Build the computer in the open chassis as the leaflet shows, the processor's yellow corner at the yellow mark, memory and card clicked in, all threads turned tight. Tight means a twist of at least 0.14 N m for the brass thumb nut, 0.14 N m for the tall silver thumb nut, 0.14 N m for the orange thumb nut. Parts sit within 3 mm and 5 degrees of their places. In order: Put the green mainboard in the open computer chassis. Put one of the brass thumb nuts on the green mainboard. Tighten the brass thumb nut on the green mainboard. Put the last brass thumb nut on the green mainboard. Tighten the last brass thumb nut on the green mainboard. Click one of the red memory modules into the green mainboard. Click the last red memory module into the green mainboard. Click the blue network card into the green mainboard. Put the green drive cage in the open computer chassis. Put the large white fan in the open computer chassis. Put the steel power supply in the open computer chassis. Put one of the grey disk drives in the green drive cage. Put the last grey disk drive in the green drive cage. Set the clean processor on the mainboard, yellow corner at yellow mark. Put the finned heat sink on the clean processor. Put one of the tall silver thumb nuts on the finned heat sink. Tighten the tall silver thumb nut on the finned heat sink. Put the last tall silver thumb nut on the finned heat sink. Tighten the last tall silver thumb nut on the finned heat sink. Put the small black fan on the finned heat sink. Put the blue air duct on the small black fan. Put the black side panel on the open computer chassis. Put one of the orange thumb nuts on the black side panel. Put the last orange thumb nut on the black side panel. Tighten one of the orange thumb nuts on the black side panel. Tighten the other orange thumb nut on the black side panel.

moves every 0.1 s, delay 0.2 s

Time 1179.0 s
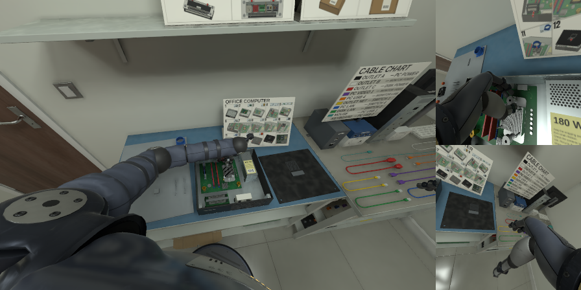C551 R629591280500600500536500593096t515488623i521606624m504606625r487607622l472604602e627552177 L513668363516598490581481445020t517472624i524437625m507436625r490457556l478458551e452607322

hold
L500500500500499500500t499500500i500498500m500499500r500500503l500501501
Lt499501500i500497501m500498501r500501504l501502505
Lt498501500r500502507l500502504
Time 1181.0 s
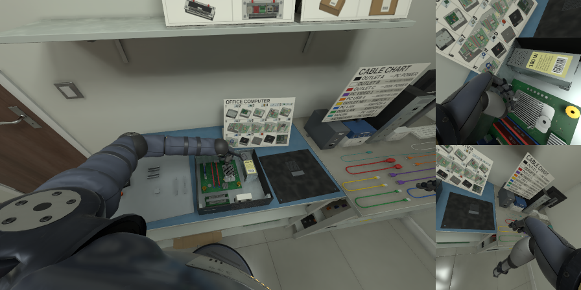C551 R629591280500600500536500593096t515488623i521606624m504606625r487607622l472604602e628552177 L514669362489598486443482420010t517466623i524441624m506441624r490459558l479460552e431591330

L501499501499543500500t498480493r500499499
L500499500501542498500l500499499
L500499500501532497500t498481493i498505498m500506497r499499499
L501499501500516498500t498483494r499499499
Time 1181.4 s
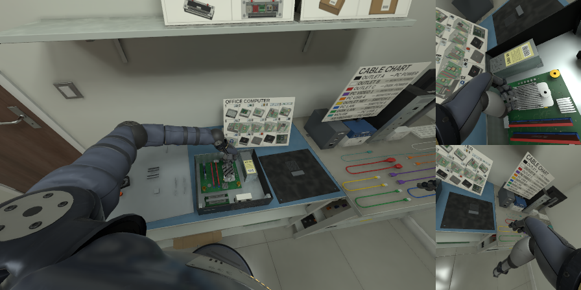C551 R629591280500600500536500593096t515488623i521606624m504606625r487607622l472604602e627552177 L513668362480598494407479470011t516466624i524441625m506440624r490458557l478459551e431586332

L501499501500505499500r499499499
Lt498481493i499507498m499507497
Lt498479492i499508497m499508496r500499500
Lt499489497i500504499m500504499
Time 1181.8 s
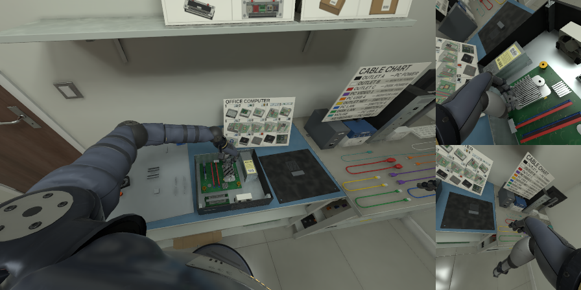C551 R629591280500600500536500593096t515488623i521606624m504606625r487607622l472604602e627552177 L513668362481598497403481483011t516466624i523440624m506440624r490457556l478458551e432586332

Lt500501500i500500499m501500500r500501500
L501500502500491501500t500502500i500498500m501498500r500501500
L501500502499474502500t499503500i500497500m500497500
L500500502499463503500t499503500i500496501m500496500
L499500501501458501500i500497500
L499500500503457497500i500499500
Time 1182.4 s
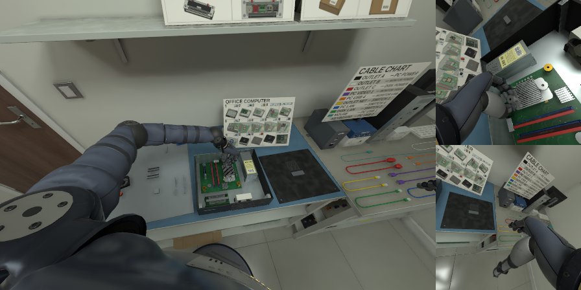C551 R629591280500600500536500593096t515488623i521606624m504606625r487607622l472604602e627552177 L513668363481598491411479460018t516470624i523438625m506438625r490458556l478458551e431586332

L498500500506456495500
L498500499508453496500t500501500m500499500r500501502l500501501
L499500498510450496500i500499501r500501506l501502505
L499500501505446498500m500497501
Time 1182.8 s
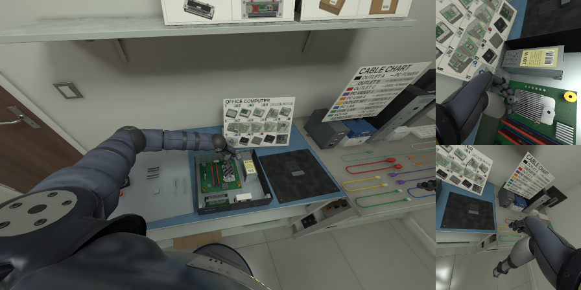C551 R629591280500600500536500593096t515488623i521606624m504606625r487607622l472604602e627552177 L513668363493599487453485413021t516472624i523436625m507436625r490458556l478458551e430593328

L498500503497442499500i500499500e536520494
L497502503492440499500m499496501
L496503502491440497500l500500501
L496502500494440497500e536512492
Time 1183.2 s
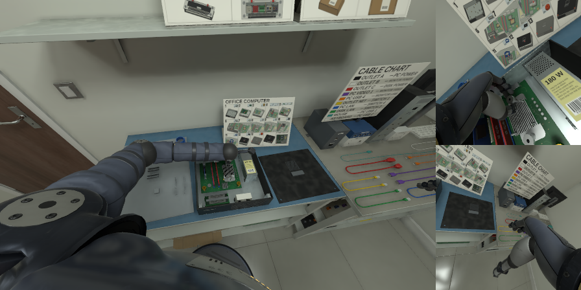C551 R629591280500600500536500593096t515488623i521606624m504606625r487607622l472604602e627552177 L513667363505599490531489406022t516472624i523435625m507436625r490459562l479460556e443603325

L498500498497442498500t499500500r500500502l500500502e536508493
L500500497498461500500i500499500m500501500
L501501498499484501500
Lr500501501l501500501
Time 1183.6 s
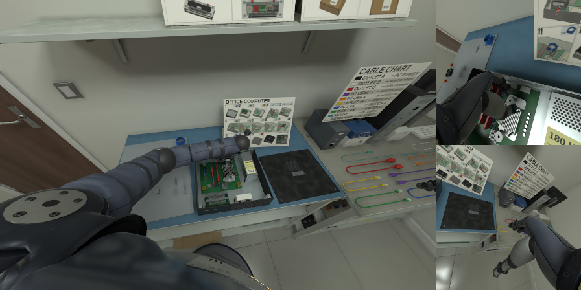C551 R629591280500600500536500593096t515488623i521606624m504606625r487607622l472604602e627552177 L513668363518598493591481462024t515473624i523435625m506433625r490459563l478461557e456607321

Lr500500501
Lt500498500i500501500m500503500r500500502l500500502
L500499499500499499500t500495500i500503500m500505500
L500499499500498499500m500505500
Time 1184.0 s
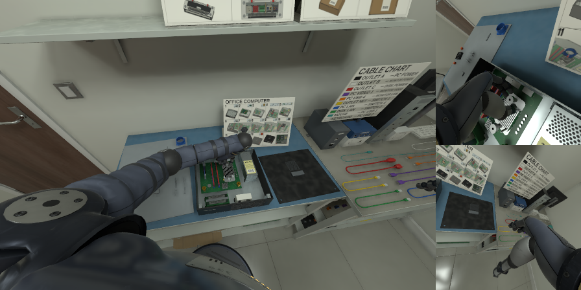C551 R629591280500600500536500593096t515488623i521606624m504606625r487607622l472604602e627552177 L513668363518598494593481469024t515472624i524434625m506434625r490459565l479461558e457607321

Lt500495500i500504500m500504500
L499501500500501500500t500501500i500504501
L499501501500520500500t500499500i500501501m500501500
L500500502500544500500t501486496i499503498m500506497r500500499l501500499e474492508
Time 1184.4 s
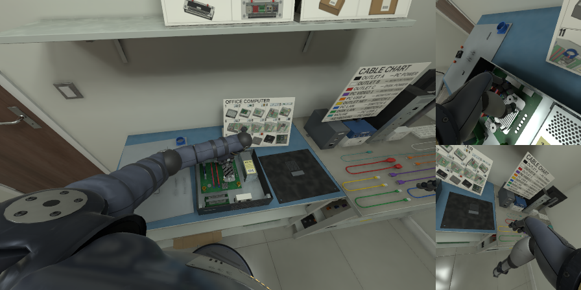C551 R629591280500600500536500593096t515488623i521606624m504606625r487607622l472604602e627552177 L513668363519598494593480470016t515469625i524438625m506439626r490459566l478461560e457607321

L501499502503556502500t503472489i498510495m500511494r500500497l501500497
L501499501506559504500t503469487i498512495m500513493
L501499501508559504500t502472488i499510497r500500497l501500497e464485508
L501499501509559502500t502471487i499511496m499514494r500500497l501500498
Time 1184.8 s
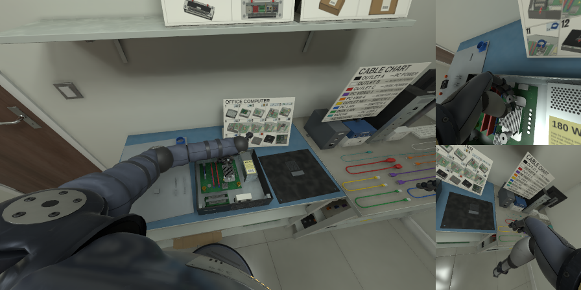C551 R629591280500600500536500593096t515488623i521606624m504606625r487607622l472604602e627552177 L513669362510599487557484419011t516466624i523441624m506441624r490459564l479461558e445604324

L501499502502558501500t501472488m499513494l500500498e464477508
L501499503493557502500t500475490i498509497m499512495r500500497l500500498e475470512
L502499503491552503500t500479492i498508497m500511495l500500498e488468514
L502499503493547503500t499481493i498507498m500510496r500499497l500499498
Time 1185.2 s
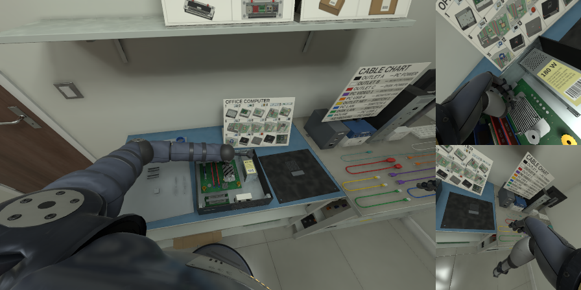C551 R629591280500600500536500593096t515488623i521606624m504606625r487607622l472604602e627552177 L513668362495599490474489404010t517465624i524440624m506441625r490459561l479460555e431594328

L502499502494544503500t499483494i499506498m500508496l500499498
L502499501497542501500t498484495i499504499m500507497r500499498l500499498
L501499500500542498500t498486495m500506497r500499498
L500499500501538497500i499503499l500499499
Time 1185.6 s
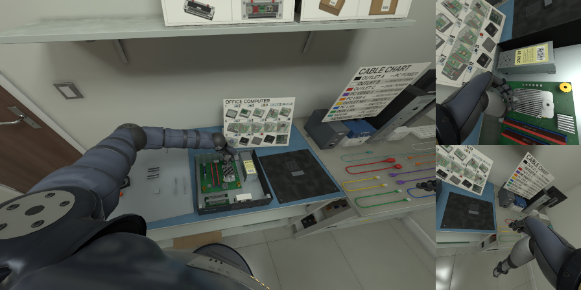C551 R629591280500600500536500593096t515488623i521606624m504606625r487607622l472604602e627552177 L513669362482598488420478445011t517467624i524440625m506441625r490459558l479459552e431586332

L501499500500522498500r499499499
L501499501500507499500i499505498r499499499
Lt498483494i499506498m499508497
Lt498481493i499507498m499509496
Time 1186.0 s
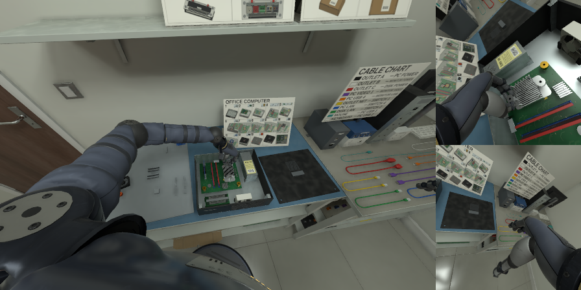C551 R629591280500600500536500593096t515488623i521606624m504606625r487607622l472604602e627552177 L513669362481598497403481484012t517467624i523440625m506441625r490458556l478458551e432585333

Lt499486495i499505498m500506497
Lt500496499i500501500m501501500
L501499501500496501500t500501500i500499500m501499500
L501499501499481502500t500502500i500497500m500497500
L500500502499466503500t499503500i500496500m500496500
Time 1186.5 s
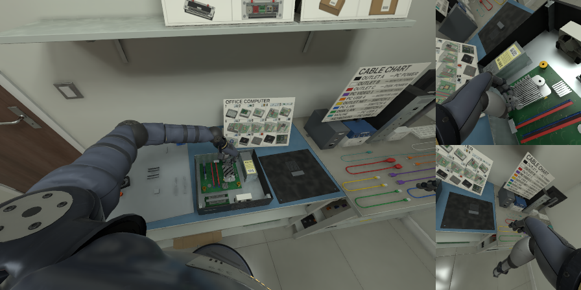C551 R629591280500600500536500593096t515488623i521606624m504606625r487607622l472604602e627552177 L513669362481598497403481483013t517467624i524439625m506440625r489457556l478458551e432585333

L499500502500459501500t500503500i500496500m500496500
L499500500502457498500i500498500
L498500499504456496500i500501500
L498500499507454496500m500499500r500501501l500500501
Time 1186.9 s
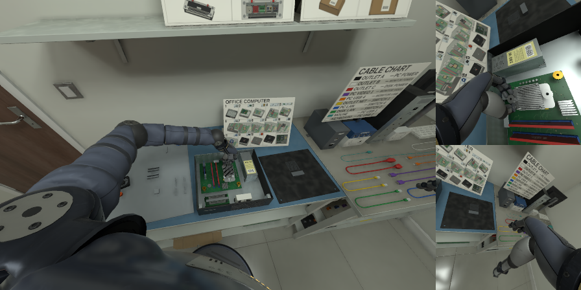C551 R629591280500600500536500593096t515488623i521606624m504606625r487607622l472604602e627552177 L513668363483598487423479439021t516472625i524435625m506436625r489457556l478458551e430587331

L498500499509451496500t499501500i500500501m500499500r500501502l500500502
L499500499508447497500m500498500l500500503
L498500502501443499500i500499500r500500502l500501502e532521494
L498501503494441499500m499497501r500500502
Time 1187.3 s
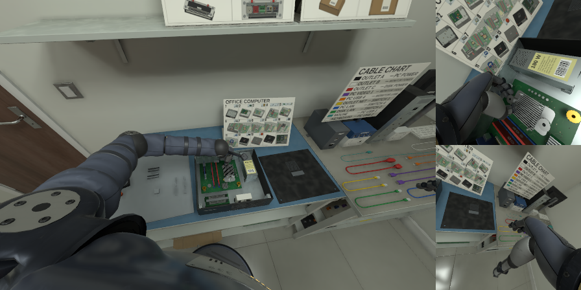C551 R629591280500600500536500593096t515488623i521606624m504606625r487607622l472604602e627552177 L513668362498600491481491402021t516472625i524436625m507437625r490458557l478458552e434598327

L497502503491441497500m499496501l501500501
L496503501492440496500r500500502l501500501e535513493
L498502498495440498500m500499500r500500502l501500501e536510493
L499500497498452500500m500501500l500500501
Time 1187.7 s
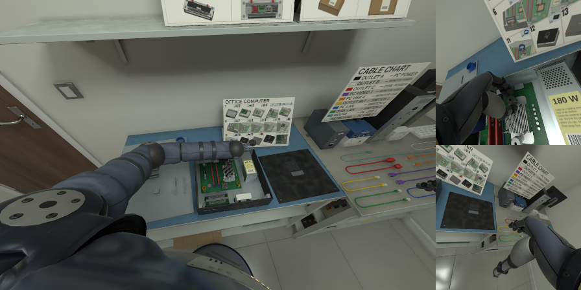C551 R629591280500600500536500593096t515488623i521606624m504606625r487607622l472604602e627552177 L513668363512599488562483423024t516473625i524435625m506433625r490458560l478459554e448604324

L500500497499475500500r500501503l500500501
Lt499500500i500499501r500501503l500500502
Lr500501503
Li500499500r500500502
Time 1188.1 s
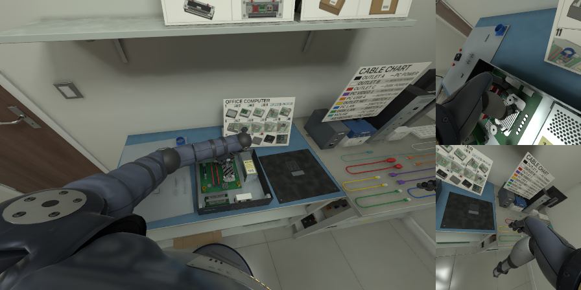C551 R629591280500600500536500593096t515488623i521606624m504606625r487607622l472604602e627552177 L512668363518598494593481468024t516473625i524435625m506433626r490459563l478459556e456606322

Lr500500502l500500501
Lt500496500i500505500m500504500l501502503
L501500500500499500500t500494500m500505500l501502502
L500500500500497500500i500505500m500506500
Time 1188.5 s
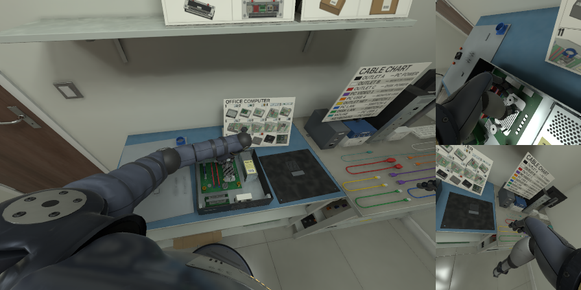C551 R629591280500600500536500593096t515488623i521606624m504606625r487607622l472604602e627552177 L513668363518598494593481468024t515473625i524434625m506434626r490460565l478459558e456606322

Lt500497499i500502499m500501499
L499500500500502500500t502485495i499507498m500506497r500500498l500500499
L500500501500523500500t503473489i498512495m500511494r500500497l501500497
L500500502500546501500t504468485i497515494m500514493e474491508
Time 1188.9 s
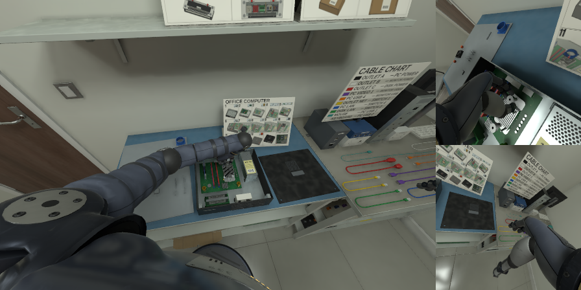C551 R629591280500600500536500593096t515488623i521606624m504606625r487607622l472604602e627552177 L513668363519598494593481470016t515469625i524439625m506439625r490460566l479461559e456606322

L501499502503557503500r500500497l501499497
L501499501506559504500t503468485i498515494m499514493r500500497
L501499501508559503500t503469486i498515494l500500498e462484508
L500499501508560502500t502472488i498514495m499513494r500500497l500500498
